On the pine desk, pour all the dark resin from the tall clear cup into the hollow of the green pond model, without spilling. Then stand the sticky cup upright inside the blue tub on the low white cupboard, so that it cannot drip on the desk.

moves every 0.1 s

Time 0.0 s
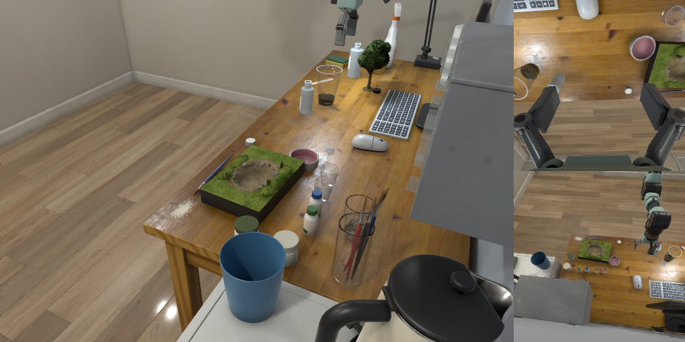C535 R559575514500600500455500411096e495539549

hold
B500498505
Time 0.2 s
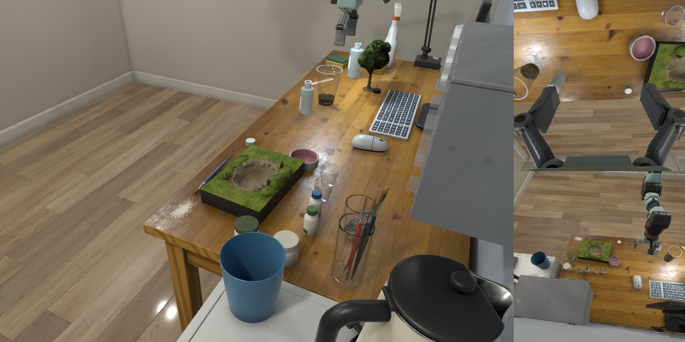C535 R559575514500600500455500411096e495539549

B498491517
B497482534
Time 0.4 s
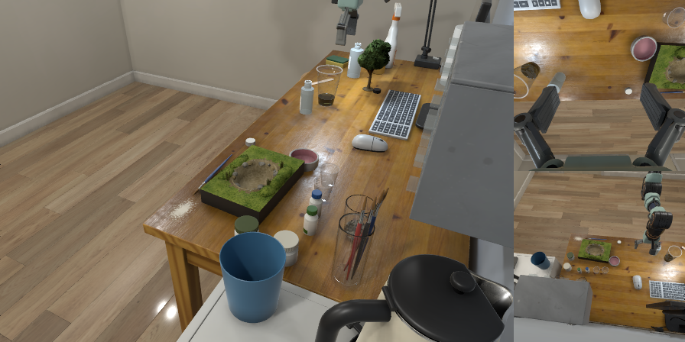C535 R560575516500600500458500409096e495539549

B496473551
B496467563
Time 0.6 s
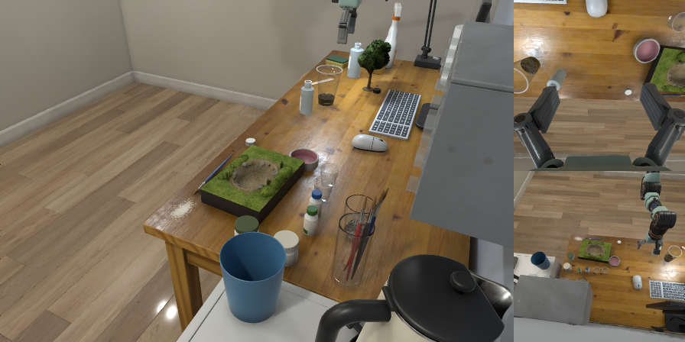C535 R561575520500600500465500406096e493539548

B495463570
B495462572
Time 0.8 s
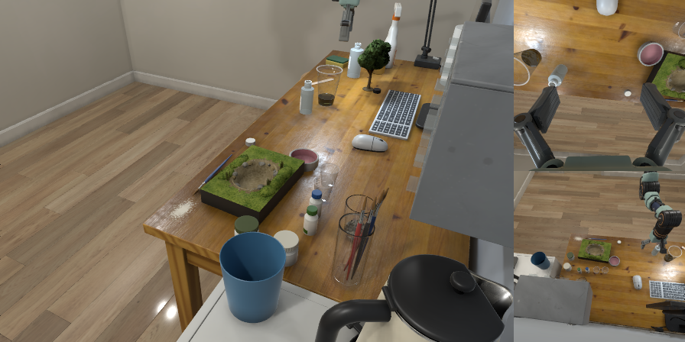C535 R561575526500600500475500403096e492539547

B495464570
B496469561
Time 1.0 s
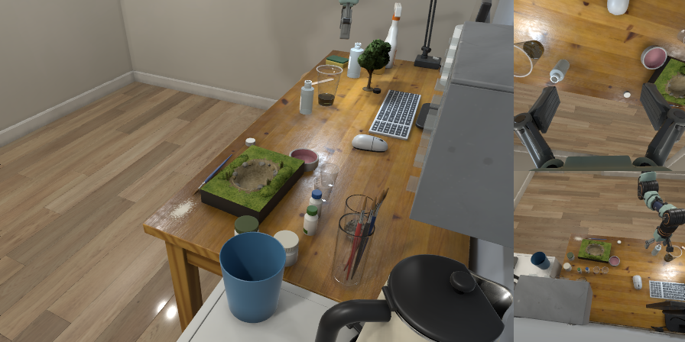C535 R562575532500600500484500401096e490539546

B497475549
B498482533
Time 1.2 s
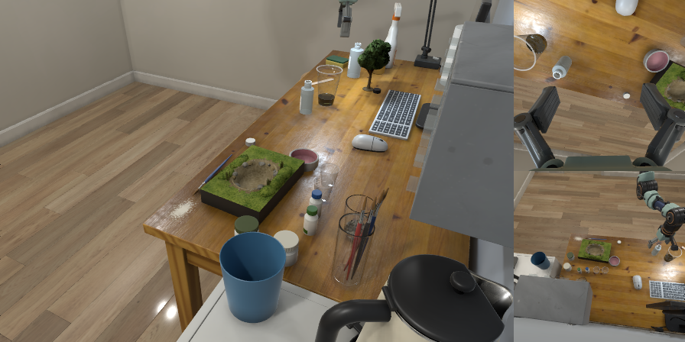C535 R561575535500600500491500400096e489539545

B499492516
hold
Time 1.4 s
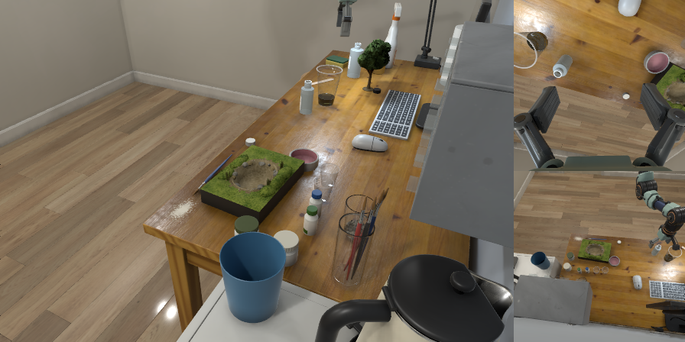C535 R561575536500600500492500400096e489539544

hold
hold
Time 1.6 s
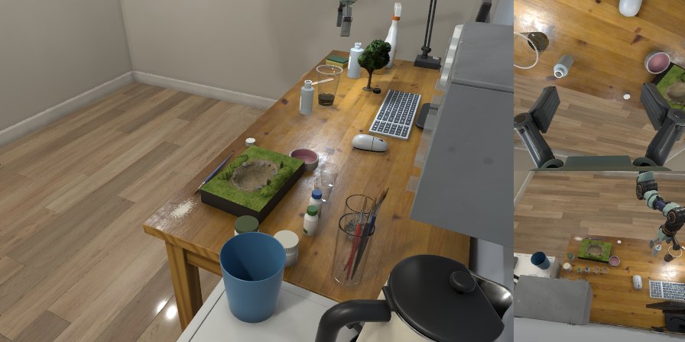C535 R562575536500600500492500400096e489539544

hold
hold
R501505506501501500490
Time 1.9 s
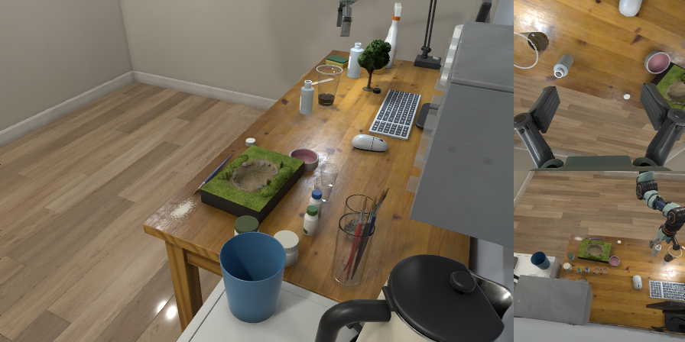C535 R562575536500600500492500400096e489539544

R503511513501502499481
R504518523502504498500
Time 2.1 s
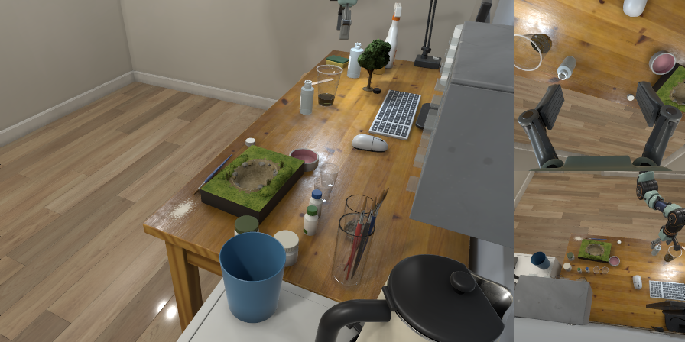C535 R562578540501600501490501400082e489539545

R504523529503506498479
R502529537505507498500
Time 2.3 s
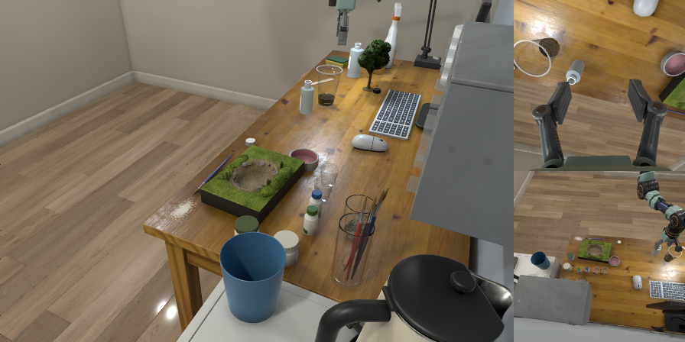C535 R563583546502600503486504401067e488540547

R501533542506508498486
R499535545506509498500
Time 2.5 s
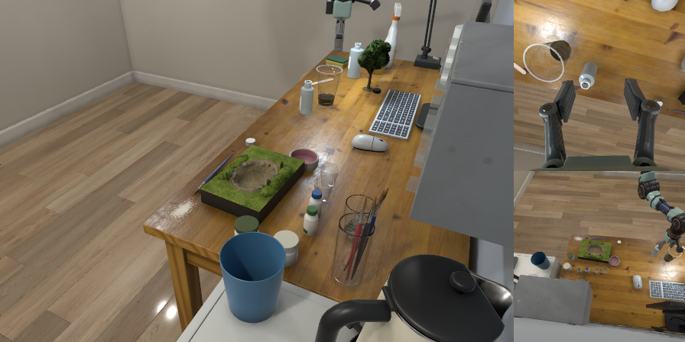C535 R563590555503600507480508402058e486542550

R497534545506510498486
R494532541506509499500
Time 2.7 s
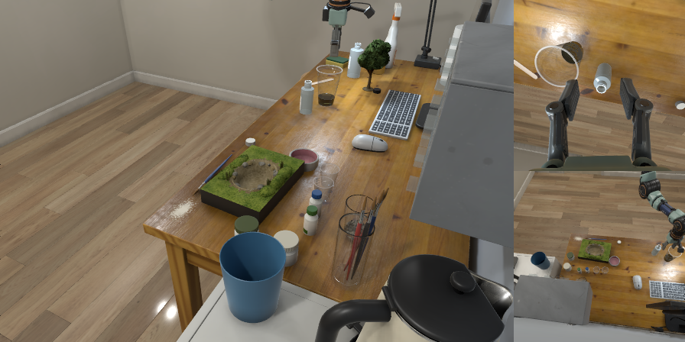C535 R563597564505599511473511404048e484543553

R494527535506508499486
R495520526504507500500
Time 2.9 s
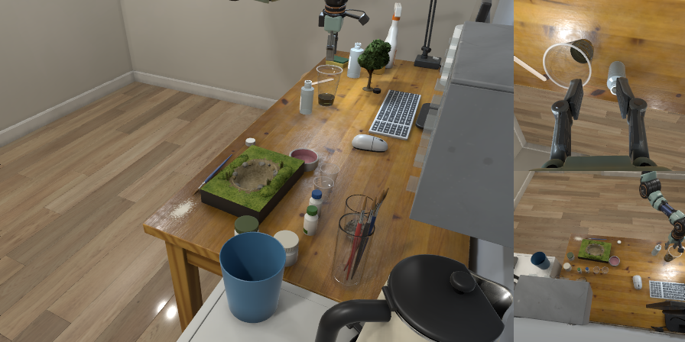C535 R562601570505599513470514406042e483544555

R495514519503505500500
R498507510
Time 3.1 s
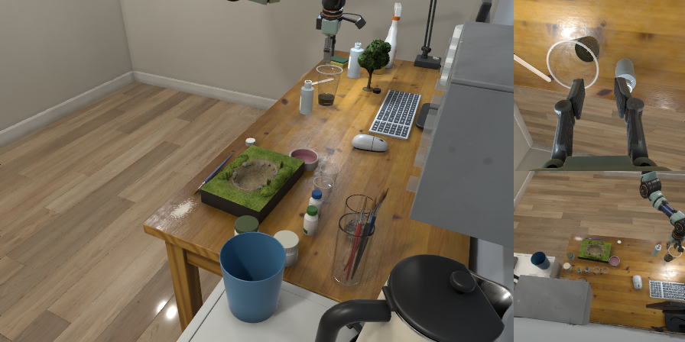C535 R561605574505599515465516408038e482545557

hold
R500500500
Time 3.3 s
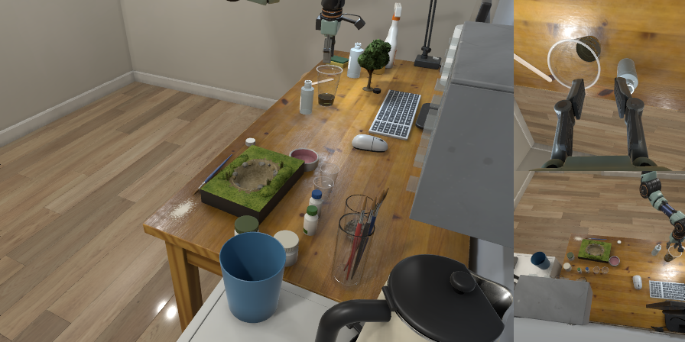C535 R561605575506599515465516408038e481545557

hold
R500501500
R501506501
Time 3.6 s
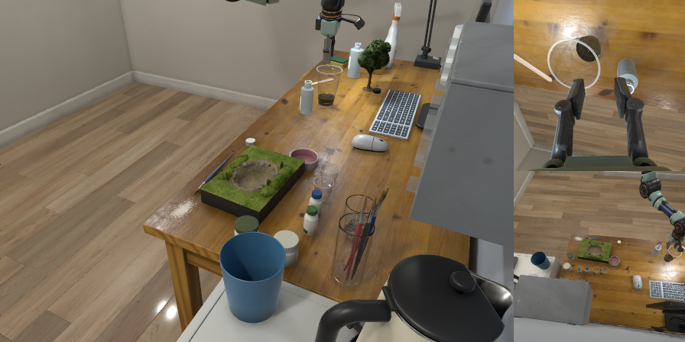C535 R560605575506599515465517408038e481545557

R501512503501500500500
R501517505
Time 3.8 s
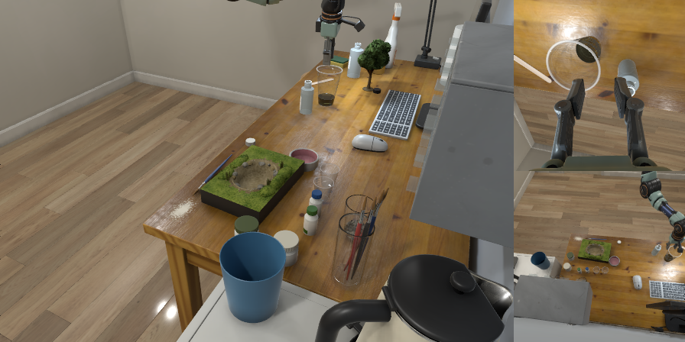C535 R561607575506599516465517408038e482545557

R501521506
R502524506
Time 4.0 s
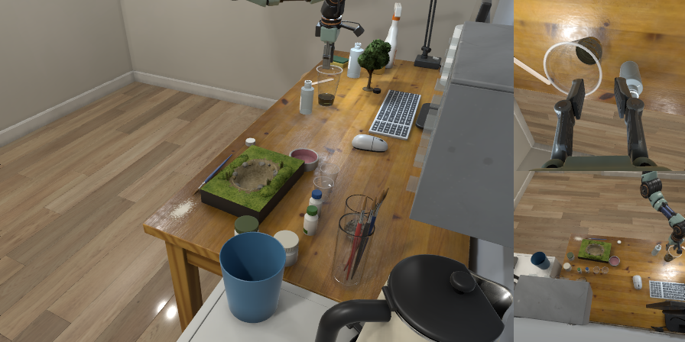C535 R561612576505599516465517408038e483544557

R502523504
R501520503
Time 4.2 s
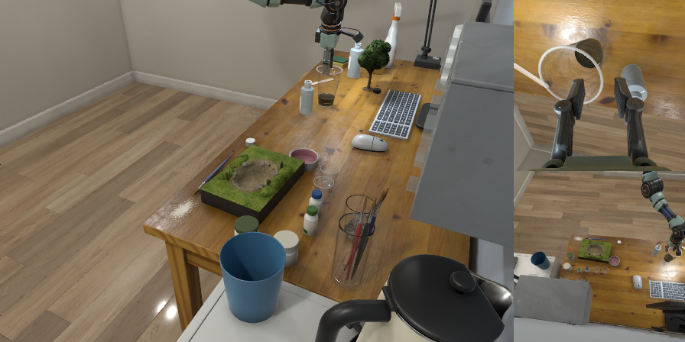C535 R561615577505599516465517408038e484543558

R501516503500500499484
R500512502
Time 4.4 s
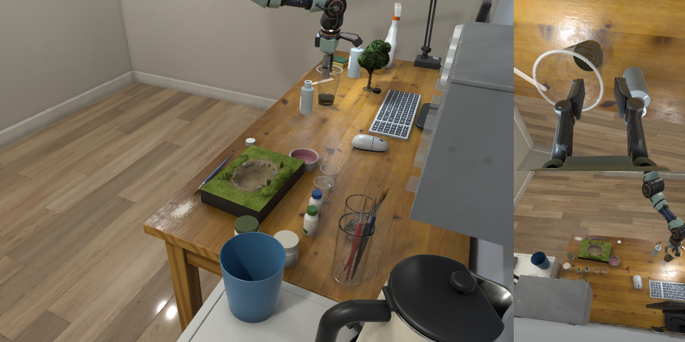C535 R562620578506598516466517408036e485542558

R500507501
R500503500
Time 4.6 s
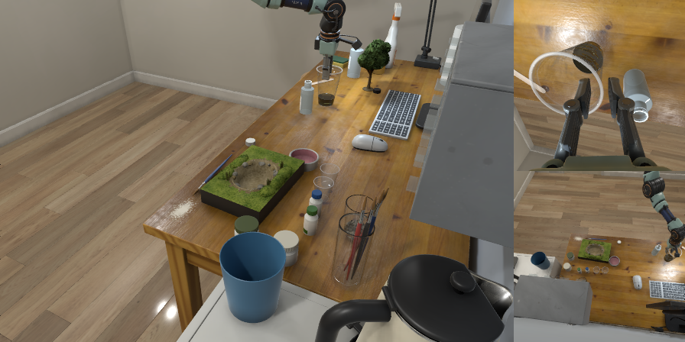C535 R561622578506598516466517408022e486541559

hold
hold
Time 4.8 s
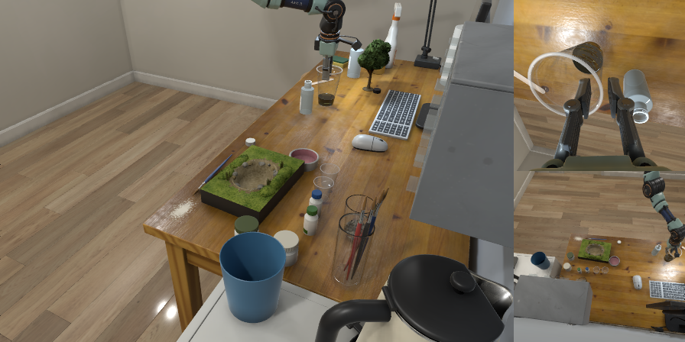C535 R562622578506598516466517408022e486541559

R500500500500500500478
hold
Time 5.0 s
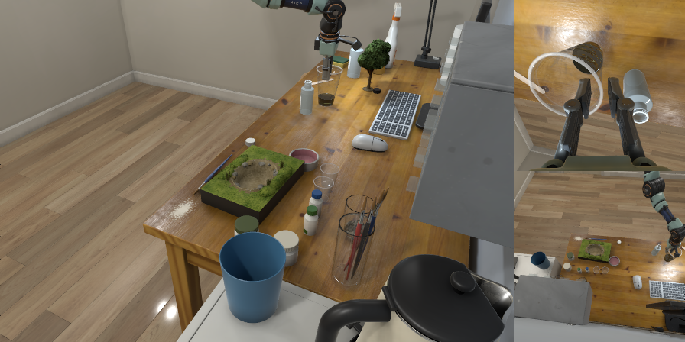C535 R561622578506598516466517408019e486541559

hold
hold
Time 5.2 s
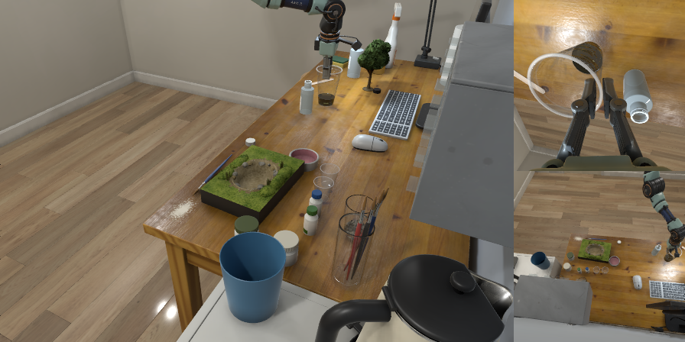C535 R561622578506598516466517408008e486541559

hold
hold
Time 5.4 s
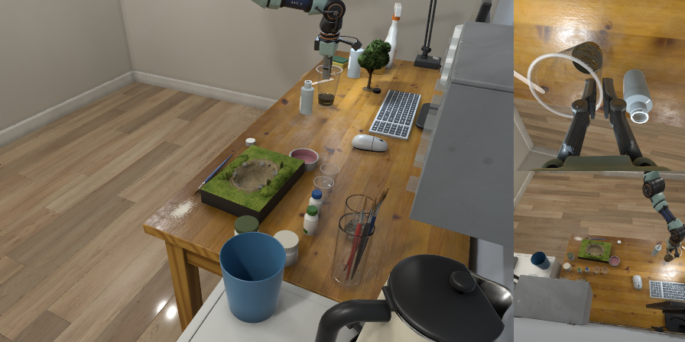C535 R561622578506598516466517408008e486541559

hold
hold
R502493499
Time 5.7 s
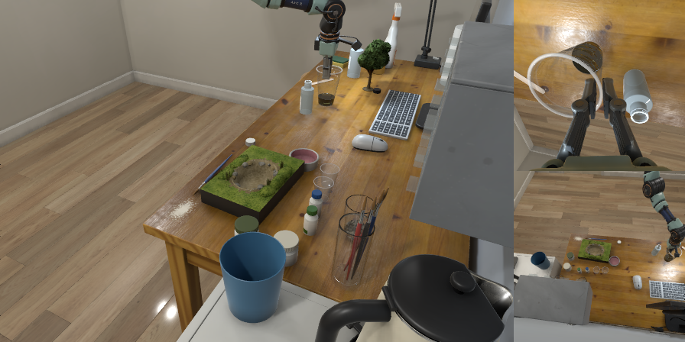C535 R561622578506598516466517408008e486541559

R504485498
R505476494
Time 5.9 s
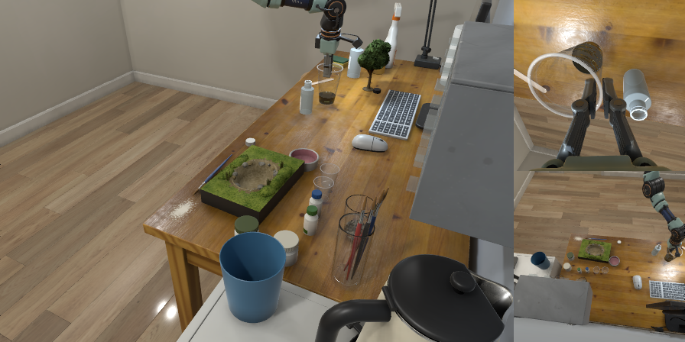C535 R562619578506598516466517408008e486541558

R505470489
R505463478500499500500
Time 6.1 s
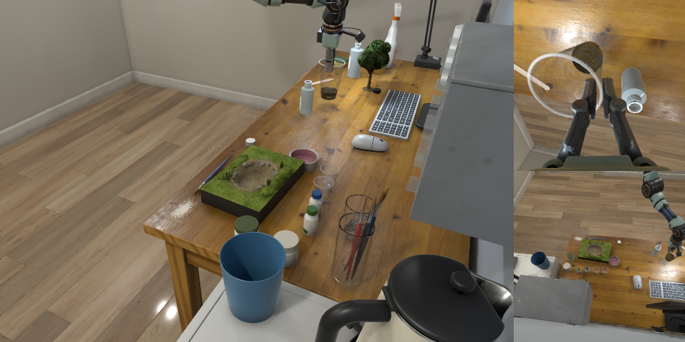C535 R563615577506598516466517408008e485542557

R504461467
R500467456500497501500
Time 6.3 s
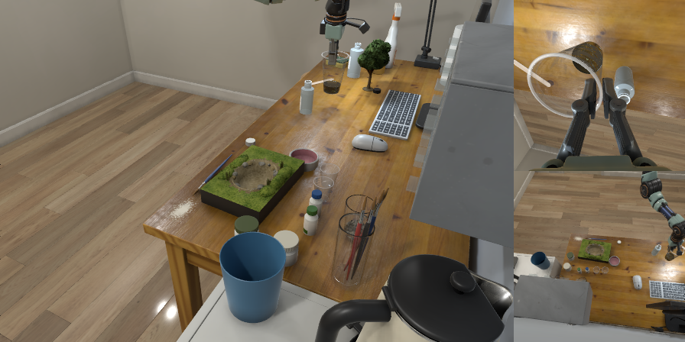C535 R564605570507598516467518407008e484543555

R496475451499496501500
R491483447499495501500
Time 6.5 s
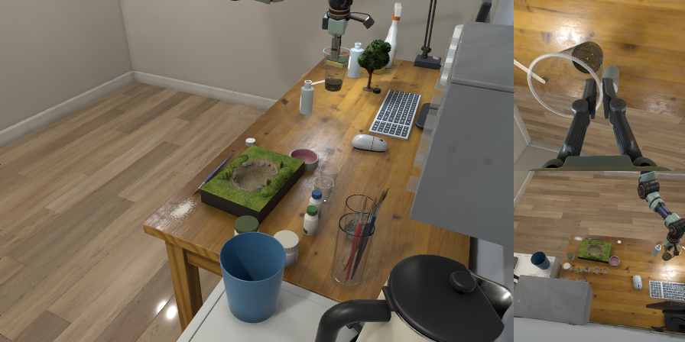C535 R563600560506599516469517406008e484543551

R488489445499495500500
R485494443500494500500
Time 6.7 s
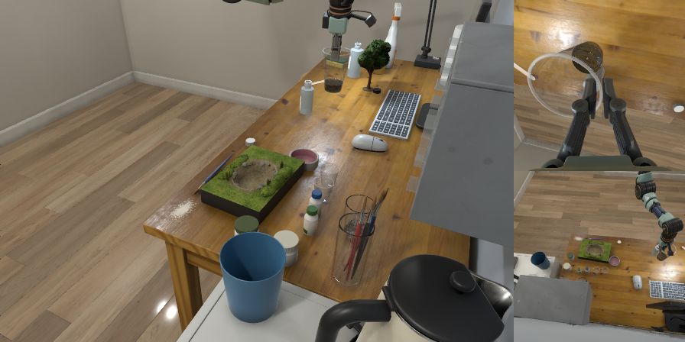C535 R561597549505599516472517405008e482544546

R484497444500493501500
R482500444499493501500
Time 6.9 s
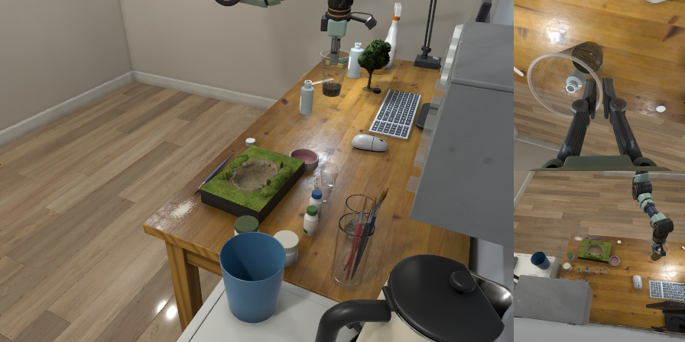C535 R559596541505598517476517405008e480545542

R481502445499492500500
R479503445498492500500
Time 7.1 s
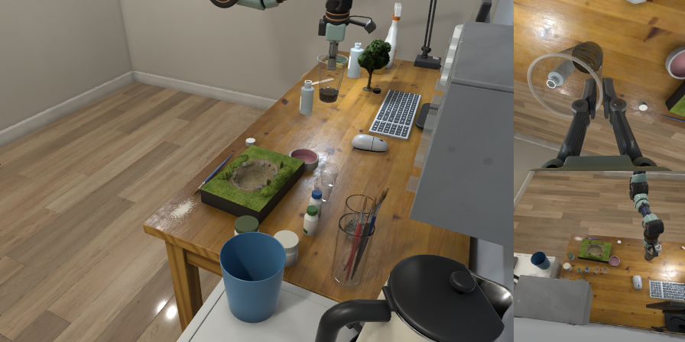C535 R554596527503599517482517403008e479546537

R478503446496492501500
R478502448493492501500
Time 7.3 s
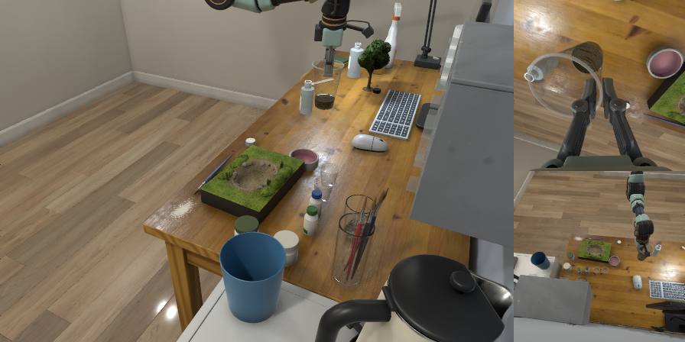C535 R550597516502599515487515402008e477546533

R477502448491492501500
R476502448490492501500
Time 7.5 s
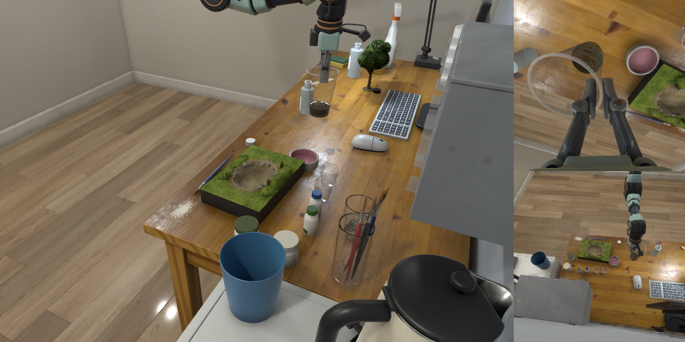C535 R545597505501600509493509401008e475547531

R475503449489492501500
R474503450487491500500
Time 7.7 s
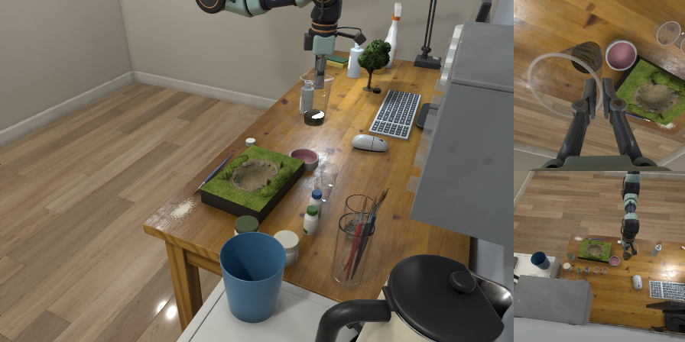C535 R540598494500600502499502400008e472547529

R474502452486492500500
R474502453485492500500
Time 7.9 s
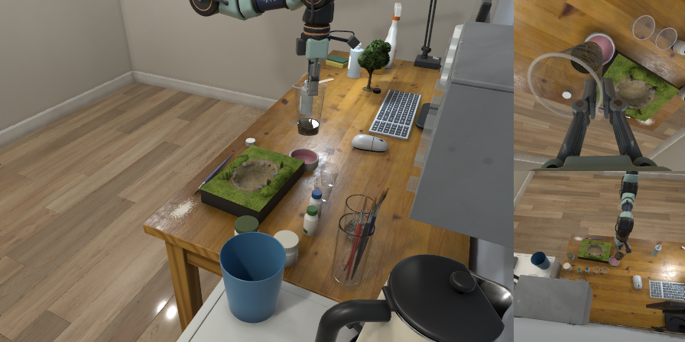C535 R534598485501600492505492400008e469549528

R474502453485493499500
R473502454484493498500
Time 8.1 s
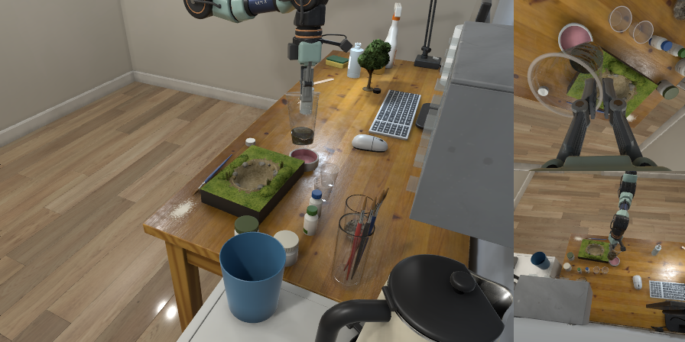C535 R529599475502598482510482402008e465551527

R472501456483493498500
R471502457483494498500
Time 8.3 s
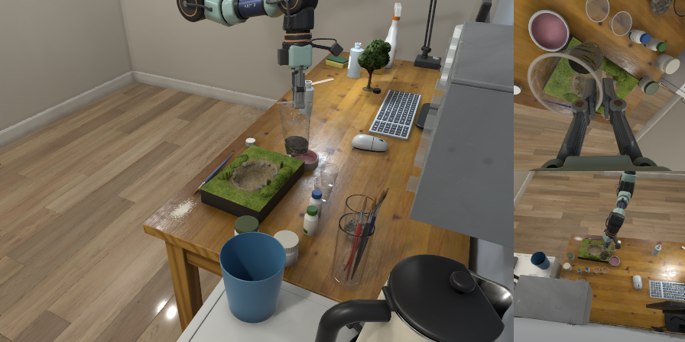C535 R523599466505596472514471405008e460553528

R472502458483494497500
R472502460483495496500
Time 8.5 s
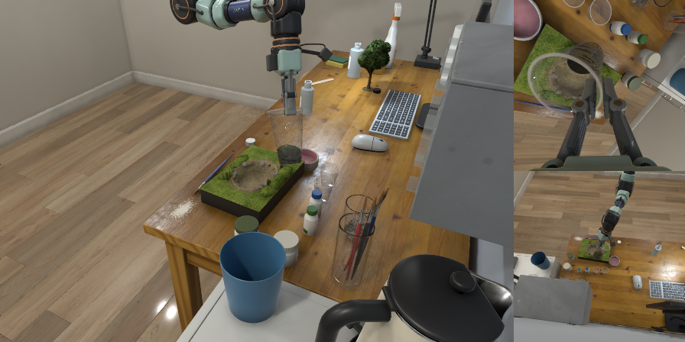C535 R519599459507593464517463409008e455555529

R471501462482495496500
R473501466484496497500
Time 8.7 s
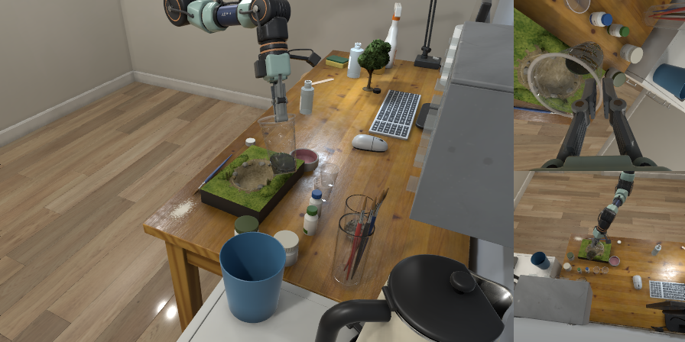C535 R513600451511588453519452414008e450557531

R478501472486497497500
R484500479489498497500
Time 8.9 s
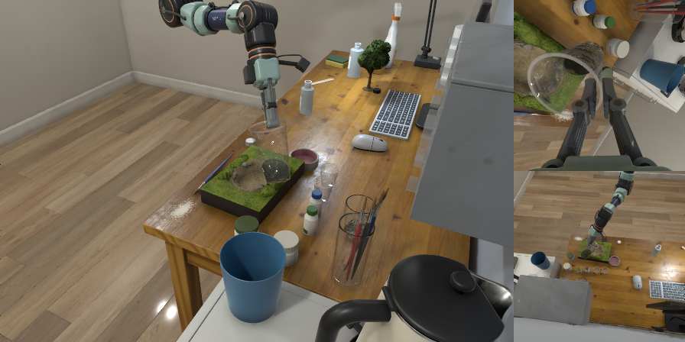C535 R507600443515581443520441422008e447558533

R487500485492499498500
R494500492495500499500
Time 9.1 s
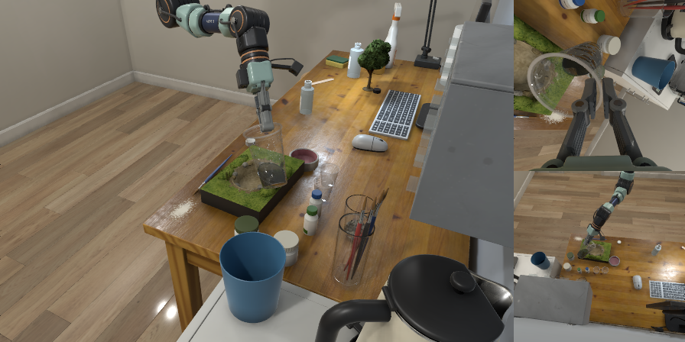C535 R504600440517577439520436425008e445558534

R498500497
hold
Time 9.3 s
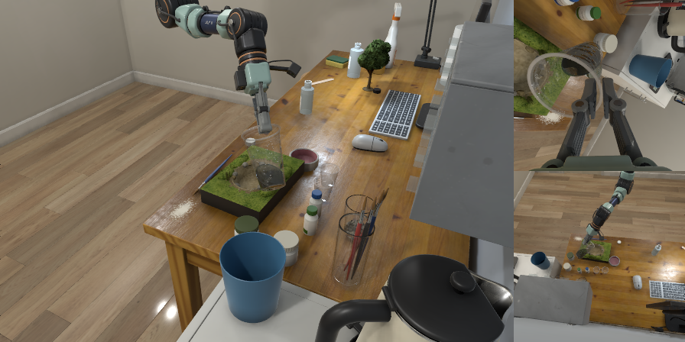C535 R504600439517576437520435427007e444558534

hold
R499502502496500499500
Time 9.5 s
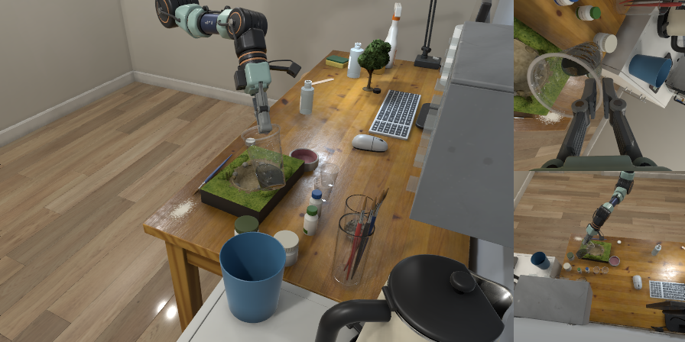C535 R504600439517576437519435427007e444558534

R498505505492500498500
R497508508489500497500
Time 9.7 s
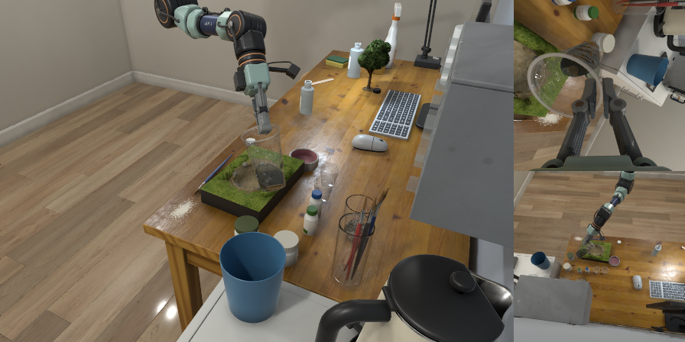C535 R503601440518572433519431430008e443559536

R497508508487500497500
R497509508487499497500
